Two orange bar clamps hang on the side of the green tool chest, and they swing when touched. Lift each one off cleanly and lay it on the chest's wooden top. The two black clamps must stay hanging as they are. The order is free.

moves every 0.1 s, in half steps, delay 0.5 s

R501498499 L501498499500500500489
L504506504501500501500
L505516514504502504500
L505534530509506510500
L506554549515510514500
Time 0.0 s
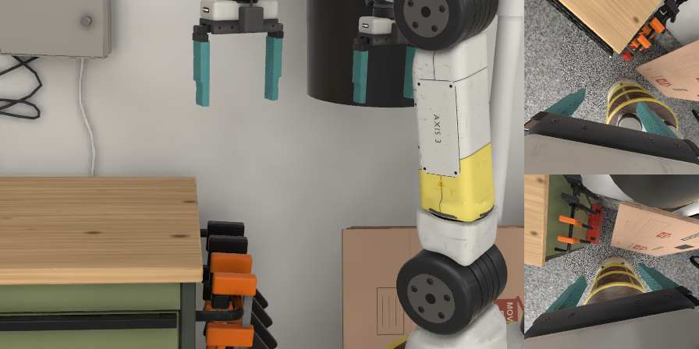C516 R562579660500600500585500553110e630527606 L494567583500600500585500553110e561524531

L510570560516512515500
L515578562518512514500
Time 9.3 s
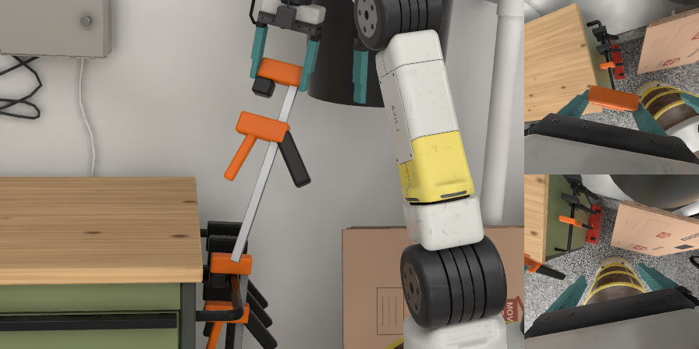C516 R562579660500600500585500553110e630527606 L508570657481598507590521462086e552531574

L429564534485526522500
L428570537485526522500
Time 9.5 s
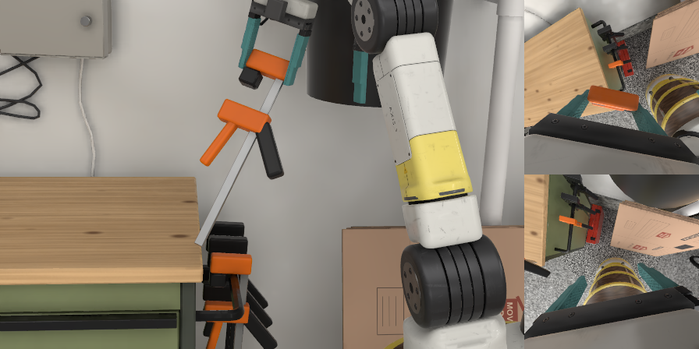C516 R562579660500600500585500553110e630527606 L502570660473596505583526452086e552534579

L429572534483526520500
L430572533482526522500
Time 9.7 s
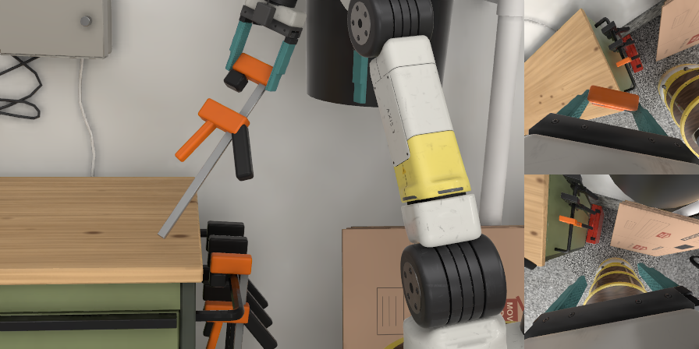C516 R562579660500600500585500553110e630527606 L494575664465594505575531442086e550535582

L433574533483524523500
L436576533483524523500
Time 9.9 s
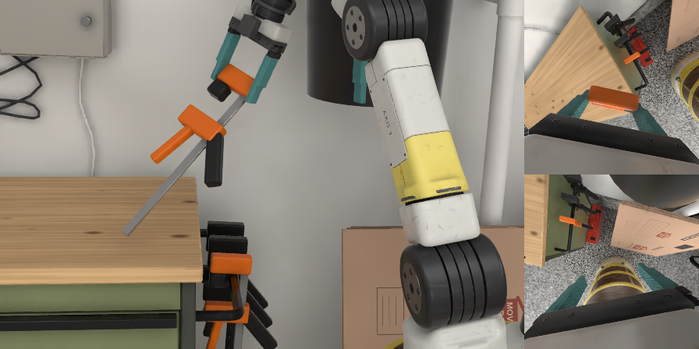C516 R562579660500600500585500553110e630527606 L486582668458591504566533433086e549538586

L436576533480524523500
L437574532480524523500
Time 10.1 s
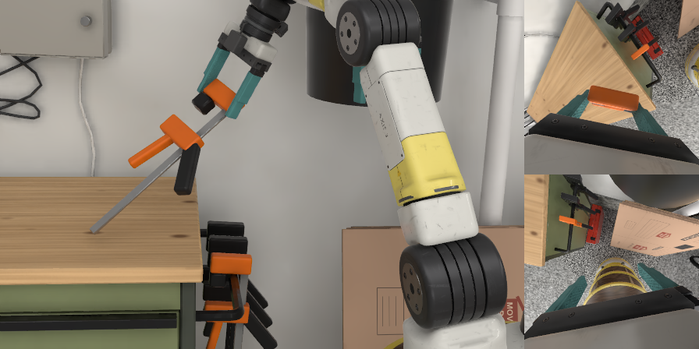C516 R562579660500600500585500553110e630527606 L477590673451587503556533424086e547541591

L440572529482524522500
L446570526483522523500
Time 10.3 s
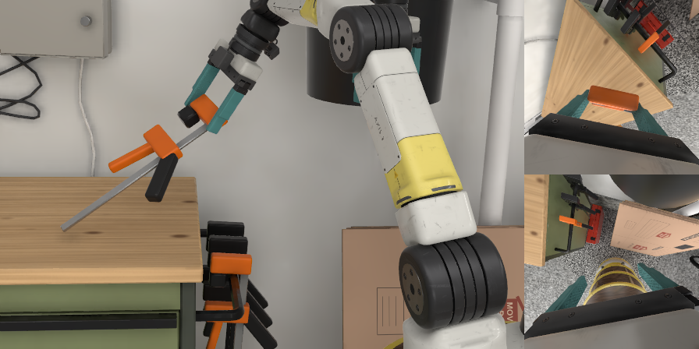C516 R562579660500600500585500553110e630527606 L470598677444583502545532417086e545544595

L452570524482522524500
L460570524480524523500
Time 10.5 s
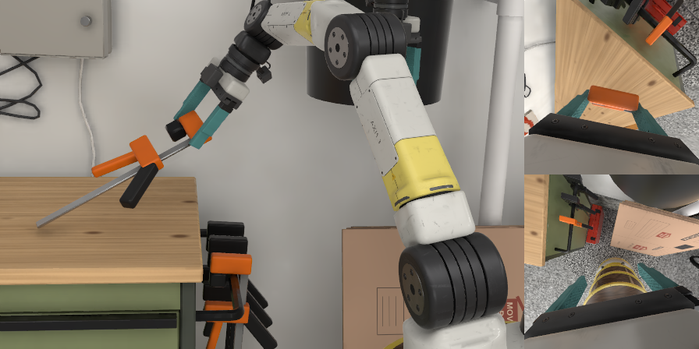C516 R562579660500600500585500553110e630527606 L462607680438578502535529411086e543549600

L466568519482522522500
L475562514483520520500
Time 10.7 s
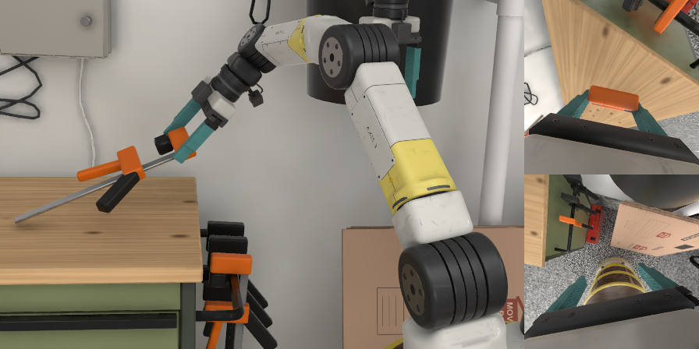C516 R562579660500600500585500553110e630527606 L455615684432573502524525406086e542553604

L482552510486516518500
L491540505489512515500
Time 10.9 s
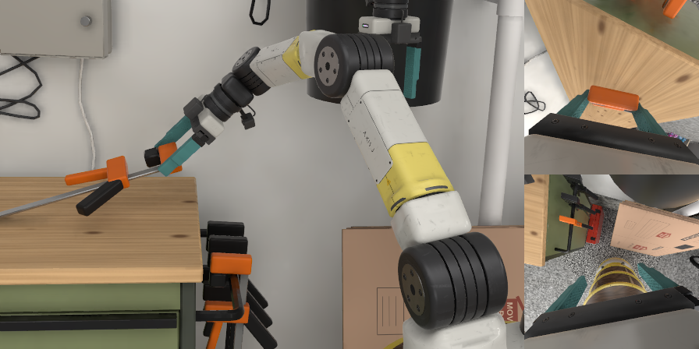C516 R562579660500600500585500553110e630527606 L450623687426567504513520403086e541558608

L497532503492510512500
L499524501495508510500
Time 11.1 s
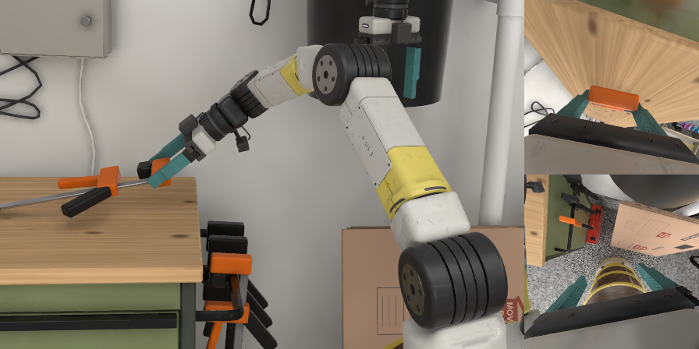C516 R562579660500600500585500553110e630527606 L446631690422562506503513401086e541562612

L499518499494506508500
L500512497495506507500
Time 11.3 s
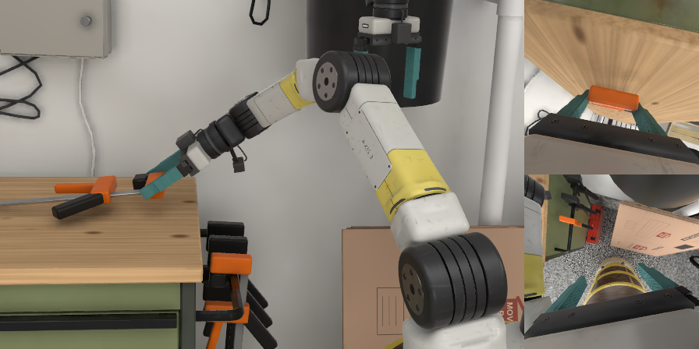C516 R562579660500600500585500553110e630527606 L443637691418557508496508400086e542565615

L501508499498504504500
hold
